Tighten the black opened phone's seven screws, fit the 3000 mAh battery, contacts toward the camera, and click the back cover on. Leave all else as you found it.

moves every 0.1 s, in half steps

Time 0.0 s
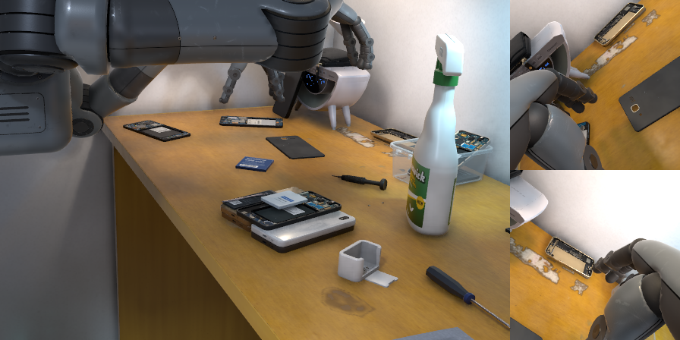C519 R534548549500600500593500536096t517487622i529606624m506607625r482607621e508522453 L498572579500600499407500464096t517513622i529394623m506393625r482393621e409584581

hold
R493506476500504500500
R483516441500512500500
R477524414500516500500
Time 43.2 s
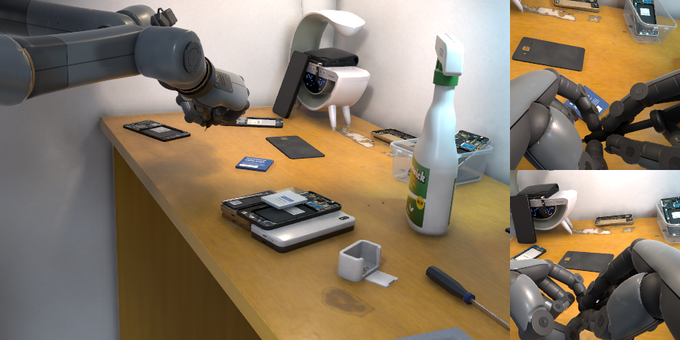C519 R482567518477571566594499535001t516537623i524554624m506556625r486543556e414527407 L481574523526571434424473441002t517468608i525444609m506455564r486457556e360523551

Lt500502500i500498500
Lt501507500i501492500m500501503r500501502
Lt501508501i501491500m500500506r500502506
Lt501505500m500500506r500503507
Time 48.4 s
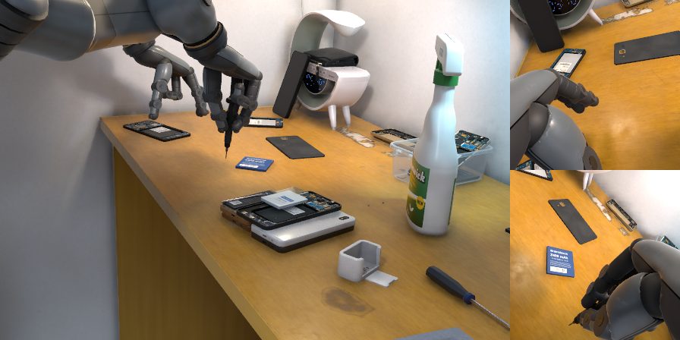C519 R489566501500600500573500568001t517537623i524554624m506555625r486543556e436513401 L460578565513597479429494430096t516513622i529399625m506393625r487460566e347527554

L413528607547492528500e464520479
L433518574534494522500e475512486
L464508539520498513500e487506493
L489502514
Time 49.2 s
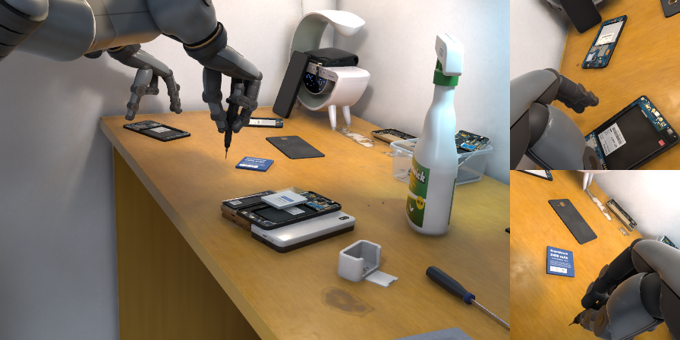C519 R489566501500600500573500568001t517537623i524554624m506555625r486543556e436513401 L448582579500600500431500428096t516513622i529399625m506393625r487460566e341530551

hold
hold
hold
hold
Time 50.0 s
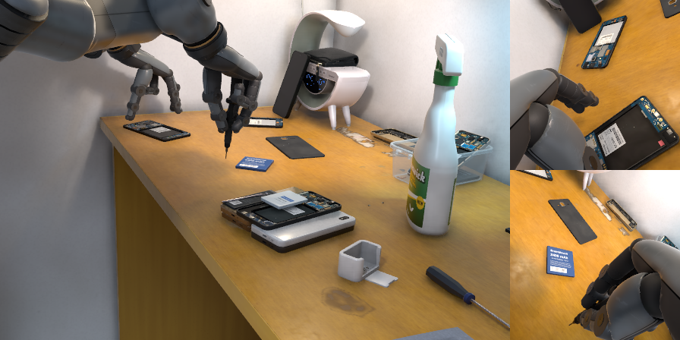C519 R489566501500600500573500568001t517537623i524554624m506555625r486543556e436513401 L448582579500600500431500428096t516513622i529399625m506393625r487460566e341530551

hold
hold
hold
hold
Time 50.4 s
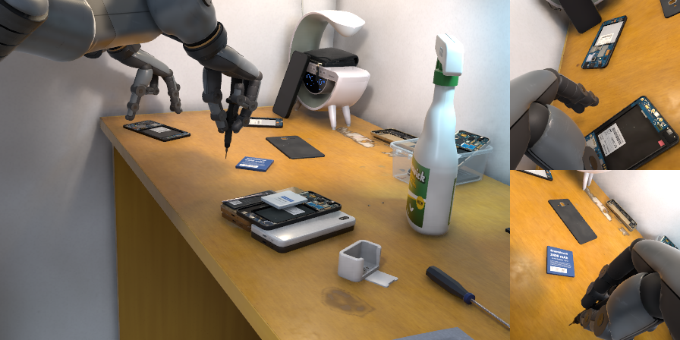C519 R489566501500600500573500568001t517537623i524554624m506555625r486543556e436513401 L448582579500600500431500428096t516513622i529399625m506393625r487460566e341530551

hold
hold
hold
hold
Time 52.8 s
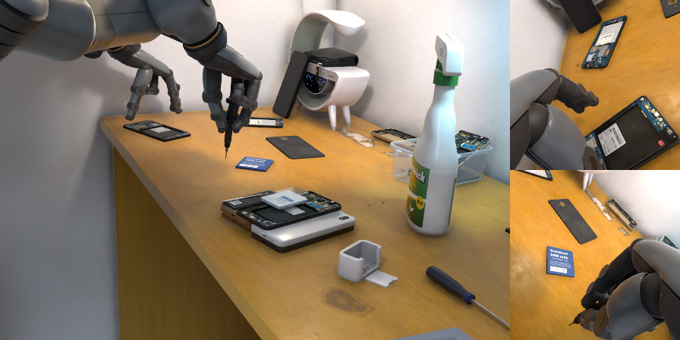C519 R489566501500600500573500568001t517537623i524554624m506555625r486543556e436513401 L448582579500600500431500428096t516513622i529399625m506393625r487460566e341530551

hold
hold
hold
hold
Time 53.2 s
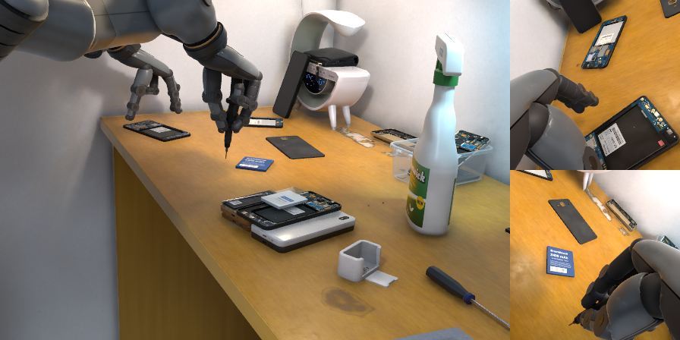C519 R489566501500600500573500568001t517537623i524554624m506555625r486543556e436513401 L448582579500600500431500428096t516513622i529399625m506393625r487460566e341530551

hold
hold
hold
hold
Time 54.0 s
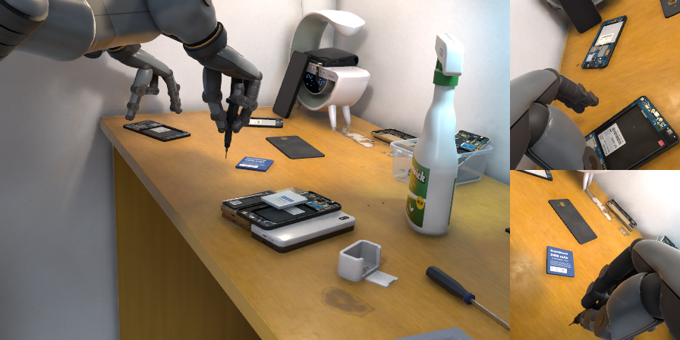C519 R489566501500600500573500568001t517537623i524554624m506555625r486543556e436513401 L448582579500600500431500428096t516513622i529399625m506393625r487460566e341530551

hold
hold
Lt500498501i500498500m500503500
L500504500
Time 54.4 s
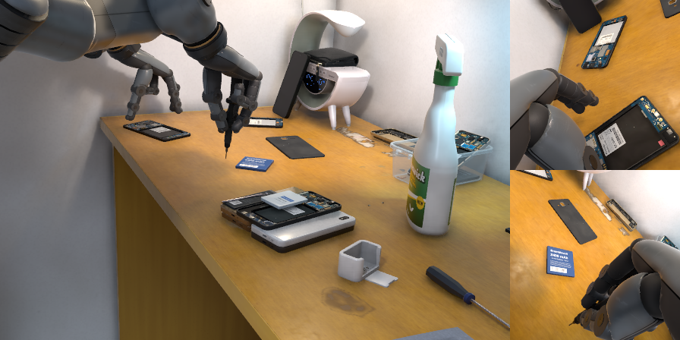C519 R489566501500600500573500568001t517537623i524554624m506555625r486543556e436513401 L448582579500600500431500428096t516512622i529397625m506395625r487460566e341530551

L502508500t500496501i500501500m500501500
L502510500t500499500
L501510502t500493502i500504501m500503500
L502510500t500498501i500501500m500501500
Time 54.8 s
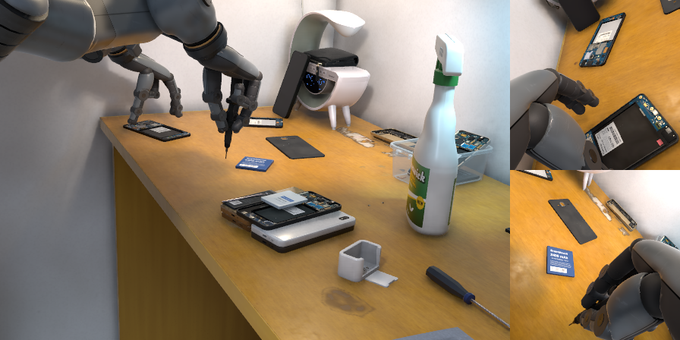C519 R489566501500600500573500568001t517537623i524554624m506555625r486543556e436513401 L448584580500600500431500428092t517507624i528400625m506397625r487460566e342530551

L502510500t500496501i500502500m500505500
L500510500t500497501i500501500m500502500
L500510500t500486503i500507502m500508501r500499498
L500510500t500500499i500500499m500502500r500500501
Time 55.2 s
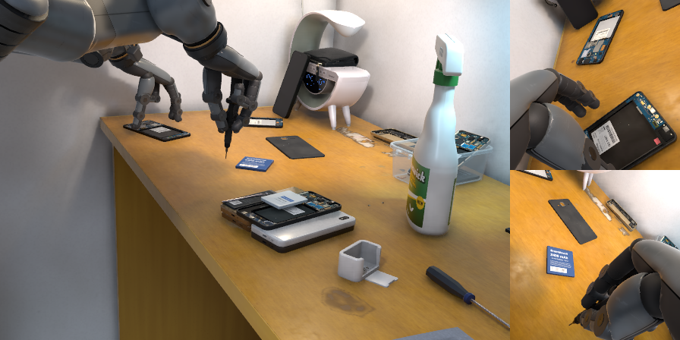C519 R489566501500600500573500568001t517537623i524554624m506555625r486543556e436513401 L448586579500600500431500428084t517502625i528402626m506401625r487460566e342530550

L500510500t500498500i500502500m500503500r500500501
L500512500t500508498i500496499m500498499
L500512500t500504499i500498500
L500510500
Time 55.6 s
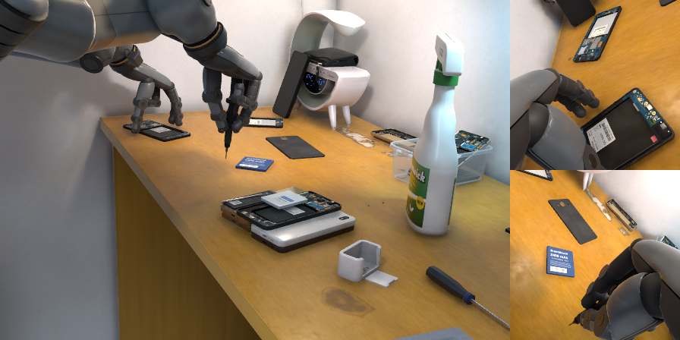C519 R489566501500600500573500568001t517537623i524554624m506555625r486543556e436513401 L448589579500600500431500428087t517504624i528401625m506401624r487460567e342530550

L498510500
L498512500
L500512500e500496510
L500500500e500500500
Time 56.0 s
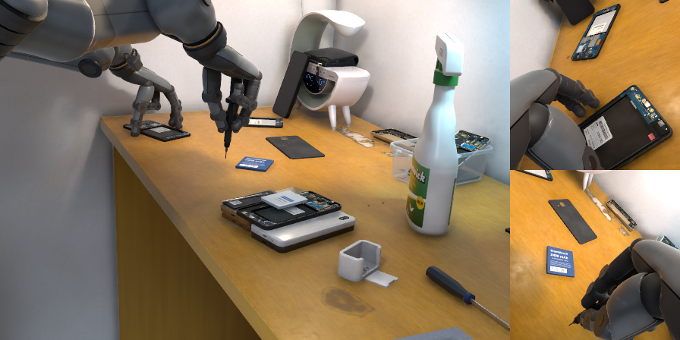C519 R488566501500600500573500568001t517537623i524554624m506555625r486543556e436513401 L448590579500600501431501428087t516505624i528402625m506401624r487460567e343530550

hold
hold
hold
hold
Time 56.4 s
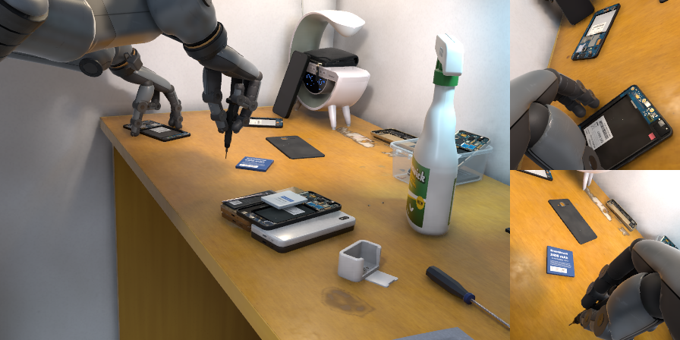C519 R489566501500600500573500568001t517537623i524554624m506555625r486543556e436513401 L448590579500600500431500428087t517505624i528402625m506401624r487460567e343530549

Lm500500501
Lt500499500m500502501
Lt500496500i499506500m500505501
L500504500t500496500i499509500m500504500
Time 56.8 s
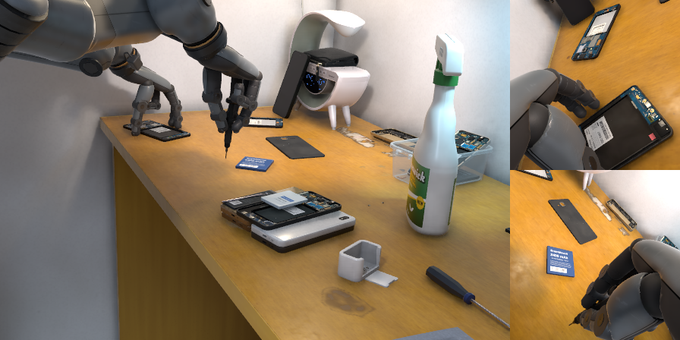C519 R489566501500600500573500568001t517537623i524554624m506555625r486543556e436513401 L448590580500600500431500428082t517502624i528405625m506403625r487460567e343530550

Lt500496500m500504500
Lt500496500i500502500m500504500
Lt500496500i500501500m500505500
Lt500496500
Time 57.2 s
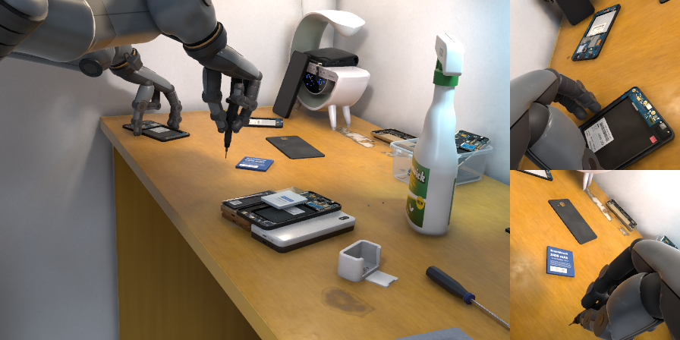C519 R488566501500600500573500568001t517537623i524554624m506555625r486543556e436513401 L448590579500600500431501428075t517499624i528410625m506406625r487460567e343530550

L500506500m500505500
Li500499500m500501500
Lt500495500i500501500m500502500r500500498
L498506500r500500497
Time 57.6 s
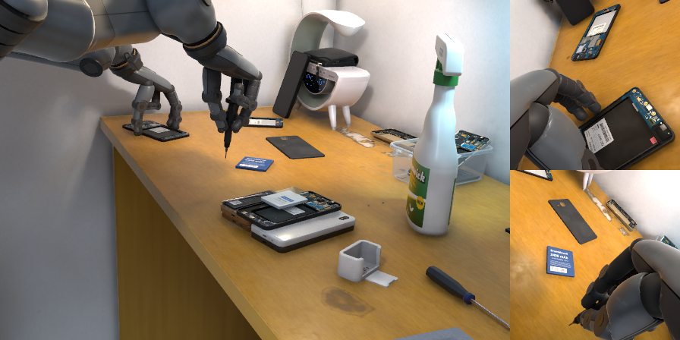C519 R488566501500600500573500568001t517537623i524554624m506555625r486543556e436513401 L448590579500600500431500428073t516498623i527410625m506407624r487460566e343530550

hold
Lm500503500r500500497
hold
hold
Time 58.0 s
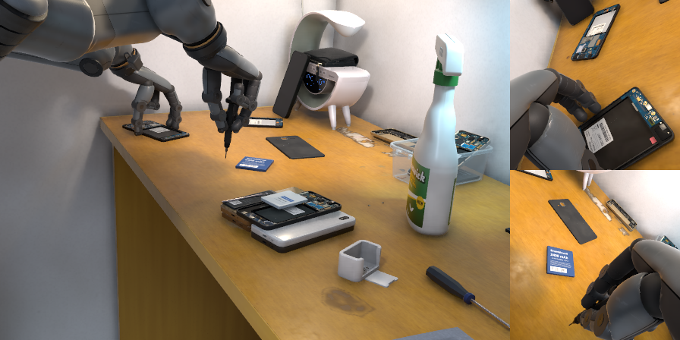C519 R488566501500600500573500568001t517537623i524554624m506555625r486543556e436513401 L448590579500600500431500428071t516497623i527410625m506409624r487460562e343530550

L502508492498506500500t501495501i500502500r500499499
L506506483498512500500
L510506476500516502500
L511506472500516500500
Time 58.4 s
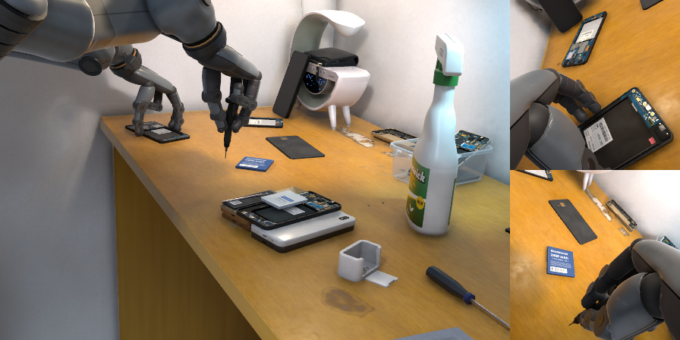C519 R488566501500600500573500568001t517537623i524554624m506555625r486543556e436513401 L449590577500600500426500433069t515496624i527410625m506409624r487459562e343530550

L515506464500522500500
L517508457500528500500
L519506453500532500500
L520506451500532500500
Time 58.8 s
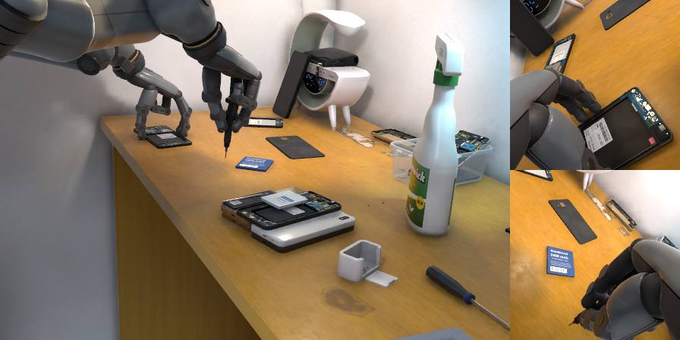C519 R488566501500600500573500568001t517537623i524554624m506555625r486543556e436513401 L453590569500600500415500448069t515496624i527410625m506409624r487459562e344530551

L520506449500532500500
L520506449500534500500
L520506449498534500500
L520506449498534500500
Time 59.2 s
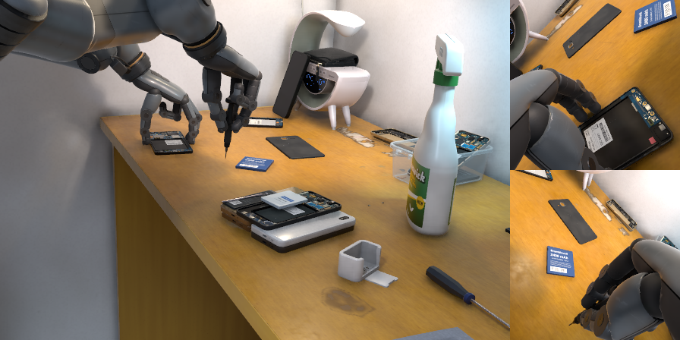C519 R488566501500600500573500568001t517537623i524554624m506555625r486543556e436513401 L458590557500600500404500473070t516496624i527410625m506410624r487459562e346528552

L520506449500532500500
L520506449500532502500
L520506449498534501500
L520506449498534500500
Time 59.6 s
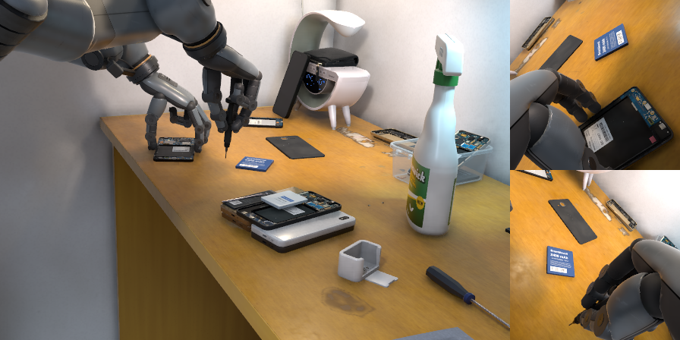C519 R488566501500600500573500568001t517537623i524554624m506555625r486543556e436513401 L463590547500600500400500497069t517496624i527410625m506410624r487459562e351526554

L520506451500534500500
L520506451500534502500
L520506449500532502500
L518506449500532502500
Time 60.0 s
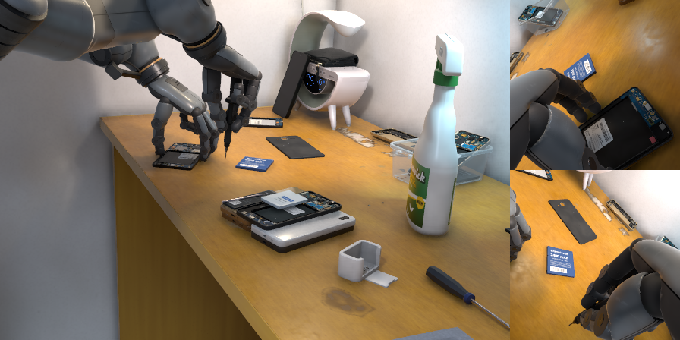C519 R488566501500600500573500568001t517537623i524554624m506555625r486543556e436513401 L467590537500600500402500520069t517496624i527410625m506410624r487459562e357523555

L518506449500534502500
L518506451500534502500
L512506466500524502500
L505506487
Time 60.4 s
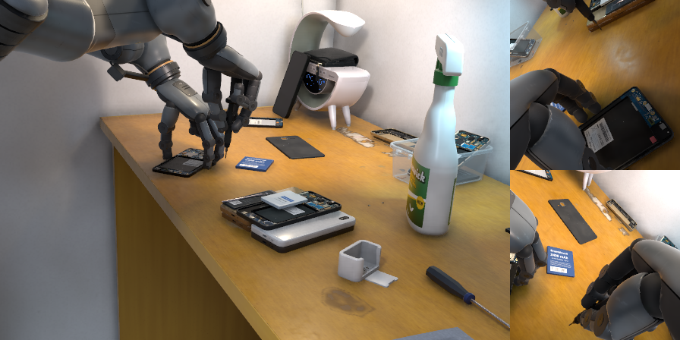C519 R488566501500600500573500568001t517537623i524554624m506555625r486543556e436513401 L471590529500600500408500538069t517496624i527411625m506410624r487459562e364519555

hold
hold
L500500500500500500500
hold
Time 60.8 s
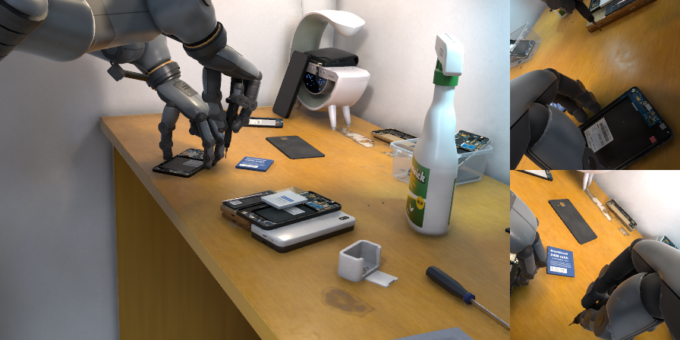C519 R488566501500600500573500568001t517537623i524554624m506555625r486543556e436513401 L471590529500600500408500538069t517496624i527410625m506410624r487459562e364519555

hold
hold
Lt500497500i500503500
L500502498t500499500i500501500
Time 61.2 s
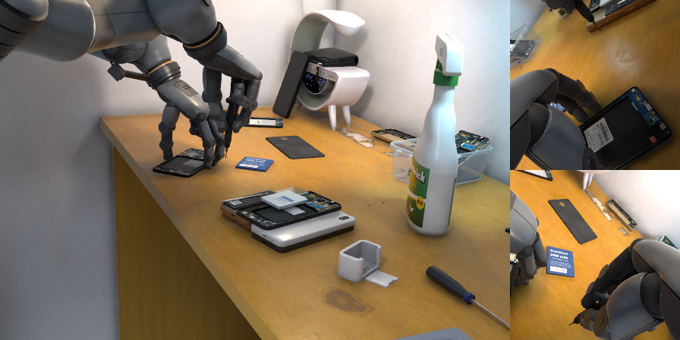C519 R488566501500600500573500568001t517537623i524554624m506555625r486543556e436513401 L471590529500600500408500539069t517496624i527410625m506410624r487459562e364519555

L499506498t500501500i500499500
Lm500499500
Lt500501500i500498500m500497500
Lt500502500i500497500m500497500
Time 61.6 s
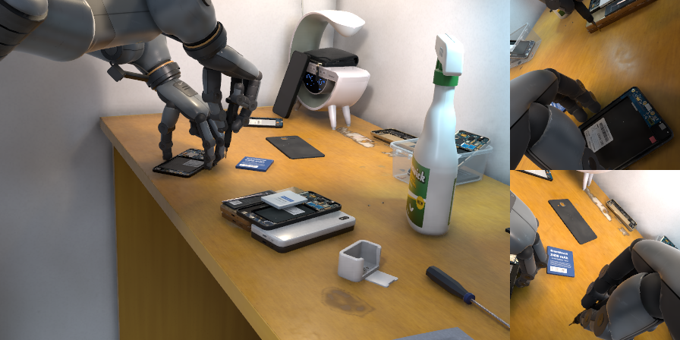C519 R488566501500600500573500568001t517537623i524554624m506555625r486543556e436513401 L471590529500600500408500539072t517497624i528409625m506409624r487459562e364519555

Lm500497500
Lt500502500m500497500
Li500499500m500498500
Lt501504500i500496500m500495500
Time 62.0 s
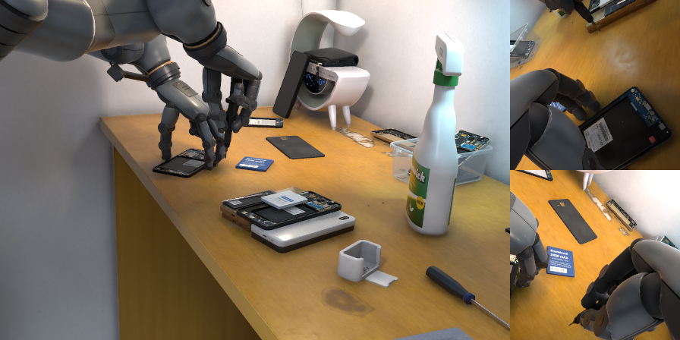C519 R488566501500600500573500568001t517537623i524554624m506555625r486543556e436513401 L471590529500600500408500539075t516499624i528407625m506407624r487459562e364519555

Lt501505500i500495500m500495500
Lm500495501
Lt500500501i500499500
L500498500t500502500i500499500m500493501r500501502
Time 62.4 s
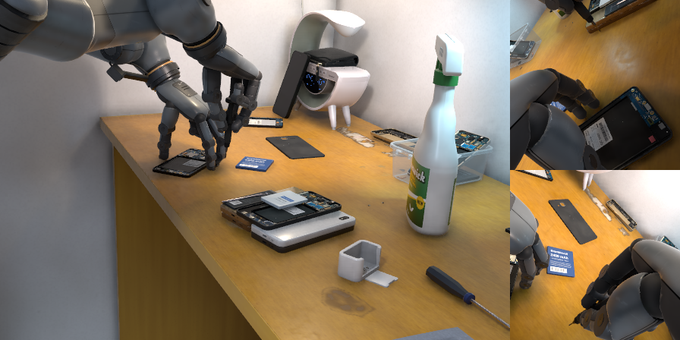C519 R488566501500600500573500568001t517537623i524554624m506555625r486543556e436513401 L471590529501600500408501539084t517503624i528403625m506404624r487459562e364519555

L500492500m500492501r500501504
L500476500m500495500
L500460500m500501500r500500503
R494484517500496500500 L495462497503488495500m500504500
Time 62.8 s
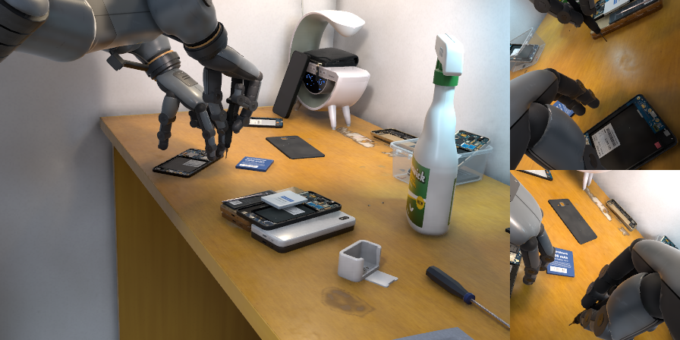C519 R488566501500600500573500569001t517537623i524554624m506555625r486543556e436513401 L471584529501600500407500538089t517505624i528402625m506398625r487460566e363518557

R486460542500490500500 L485474492508468485500
R481452563500488500500t501517493i499491496 L480482487508456477500
R478460575500486500500t501516494i500492496 L479484485506454473500
R477476581500486500500 L479484485505452472500
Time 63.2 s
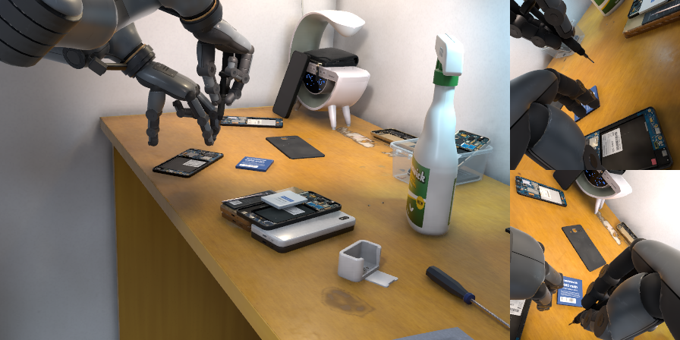C519 R484557515500600500566500575001t517537623i524554624m506555625r486543556e442515408 L467580526515599508401515508087t517505624i528402625m506401625r487460566e351528549

R476490583500486500500i500493497 L480484487505452472500e443542421
R476506583500486500500 L479486485503454470500e453528439
R477520581500486500500 L479486485502454467500e462516460
R478536575500486500500t502519493i499491497m500489494 L481488485498454467500e470512462
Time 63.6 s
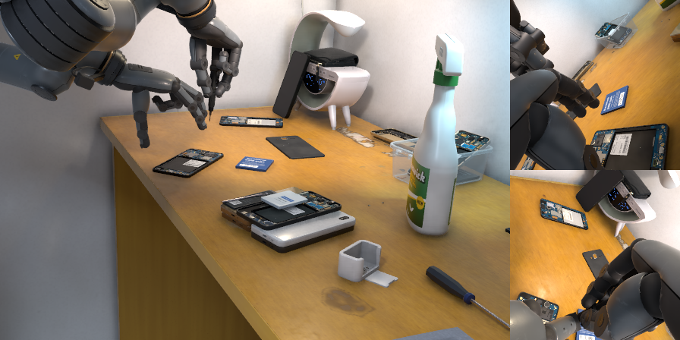C519 R480559530500600500559500581001t517537623i524554624m506555625r486543556e447518423 L464577524530594516408533479087t517505624i528402625m506401625r487460566e341534536

R480550567502486500500t502521491i499490496m500488493 L481488485496456466500e476512455
R487544544502490499500t502524490i499488495m500487493 L484492488496468474500
R496520518
R499504504i499489495 L499500498
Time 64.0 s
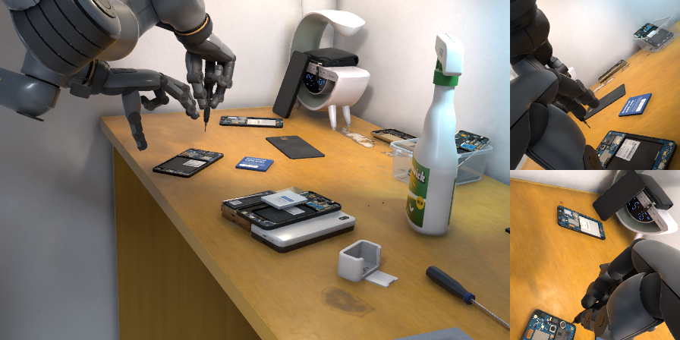C519 R477567540500600500553500585000t516537623i524554624m506555625r486543556e447521431 L461575522541588522422547459087t517505624i528402625m506401625r487460566e337536530

R500500500500500500500t502516494i500493497m500490495 L500500500
hold
Lt506497501i500496499m500499500
Rt501516494 Lt536476499i501488496m500490499r500501509
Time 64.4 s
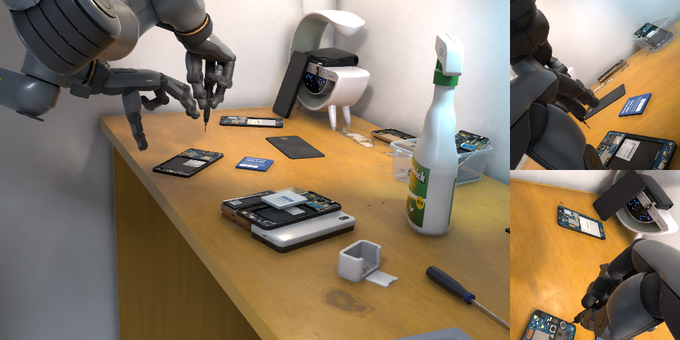C519 R477567540500600500553500585001t517537623i524554624m506555625r486543556e447521431 L461575522541589522422546459087t521503625i529400624m506400625r487460567e337536530

Lt556447486i503469484m500478497r500489536
Lt549424466i504462475m500456484r496445552
Lt512418453i503472479m500461482r492404525
Lt487441463m500473482r492408492
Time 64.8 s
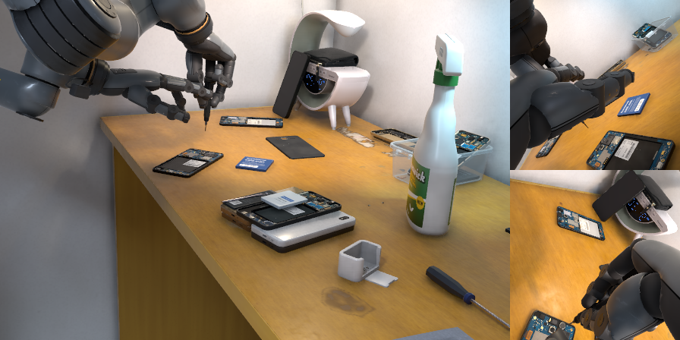C519 R477566541500600500553500585001t517537623i524554624m506555625r486543556e447521431 L461575522541589521421546459041t578417585i533361601m506358612r481388618e337536530

Li501495494m500495496r496456484
Lt490492496i500502502m500499499r499488492
Lt495506506i497525520m500523514r500500499
Lt492520512i494558530m500573511r503535508
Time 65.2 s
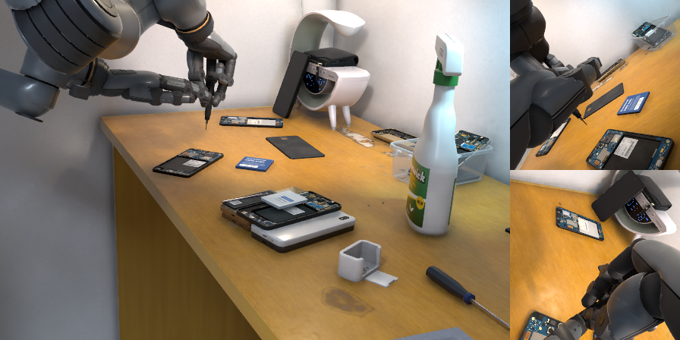C519 R478566541500600500553500585001t516538623i524555624m506556625r486543556e447521432 L461575522541589521421546459023t562401577i532365605m506359613r480375612e337536530

Lt482534512i492579521m500592482r507576488
Lt471543503i493569505m500572454r506578456
Lt470538495m500532459r503546449
Lt481522494m500508481
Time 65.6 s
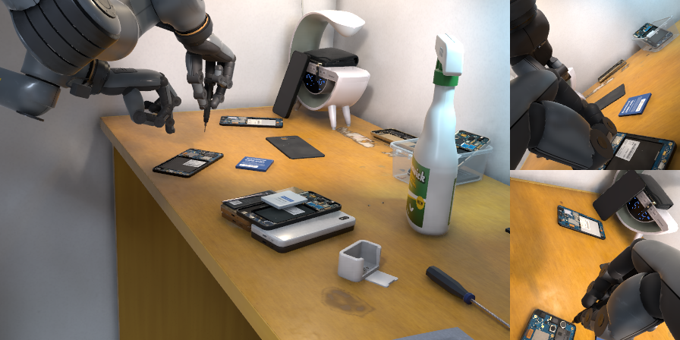C519 R477567540500600500553500585001t516538623i524555624m506556625r486543556e447521431 L461575522541589522422546459000t535449588i523456622m506455580r487459573e337536530

Lm500502493r500501490
Lt490505495i500495501m500500496r500500497
R500500498500482500500 L500502500t490505497i500494502m500500497r500500498
R500502498500452500500 L500506500t491503494i501494502
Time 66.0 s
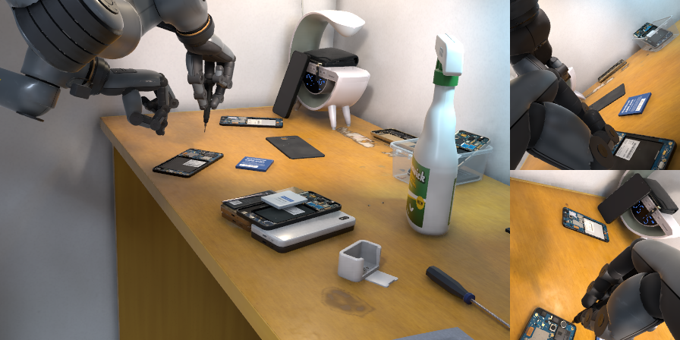C519 R477567540500600500544500590001t516538623i524555624m506556625r486543556e448520431 L461575523541589522422546459000t535453587i522467616m506456575r487459567e337536530

R500502498500432500500t502516494i499491496m500488493 L500510498t491504496i501489505
R502502499500428500500t502517493i499490496m500487493 L500512498t491504494i501488506
R502502499500428500500t503520492i499489496m500486493 L500512500t492505496i501486507
R500502500500426500500t503523490i499488495m500485492 L498510500t492505494i501487507
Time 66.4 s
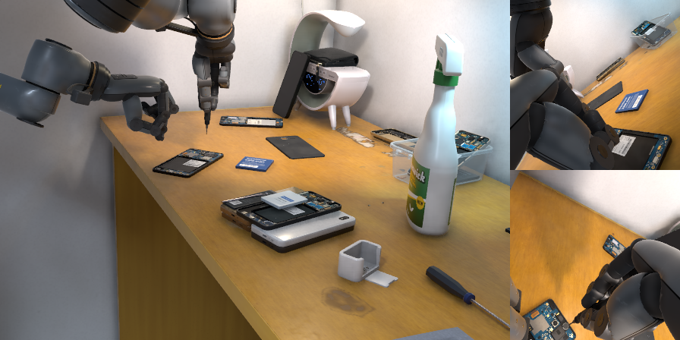C519 R478568539501600500493500600000t517538623i524554624m506555624r486543556e459509430 L461578522541589522422546459000t535453586i522468616m506456575r487460567e338536530

R500502500500426502500m500486492 L498510500t492506496i501485507
R500502500500426502500i499489495 L500510500t493506494i501486507
R500500498500428500500 L500510500t493506496i501484507
R498500500500428500500 L500510498t493506494i501485507
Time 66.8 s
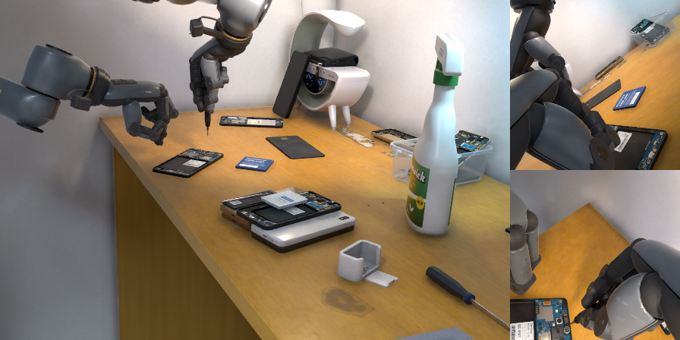C519 R478569539501600500443500582000t517538623i524554624m506555624r486543556e465502438 L461580522541589522422546459000t533457585i523463618m506456575r487460567e338536530

R498502500500426502500 L499510498t493506495i501483508
R500502500500426502500 L500510500t497501497
R500502500500426500500 L500512502t498500498i500496502
R500502500500426500500 L500510500500498498500t497499498i500498501
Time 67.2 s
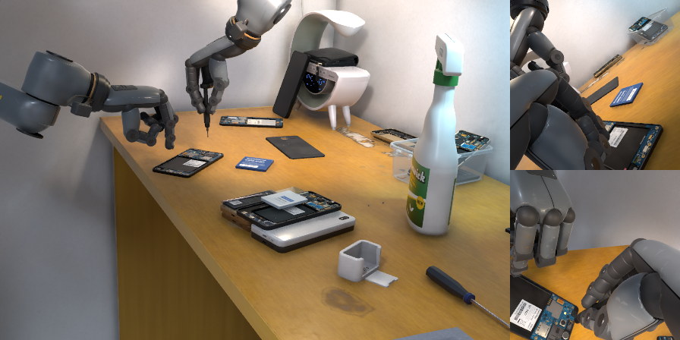C519 R478569539499600501409499540000t517538623i524554624m506555624r486543556e466499453 L461582522541588522422547459000t527459582i524451624m506456575r487460567e338536530

R499504498498428500500 L499510498i500500501
R499504498499428498500 L498510500500500500500t498498499
R500502498499428498500 L500510500i500502499
R500502500500426498500 L500510500i500501500
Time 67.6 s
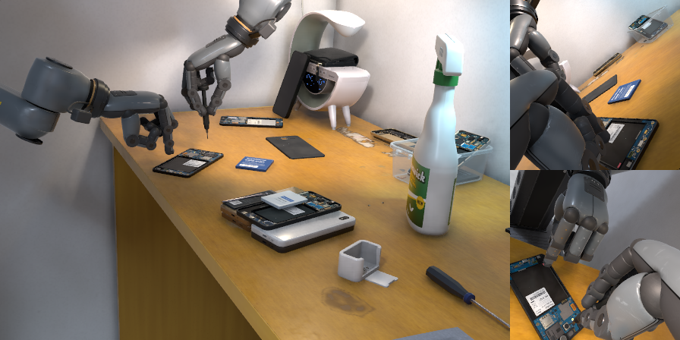C519 R478570538499600500401499488000t517538623i524554624m506555624r486543556e463496470 L461584522541588522422547458000t525457581i524453624m506456575r487460567e339536530

R500504500500426498500 L500510500
R500504498499428498500 L500510500i500502500
R500502498499428498500 L500510498t499499499i500501500
R500502498499428498500 L499510498i500501500
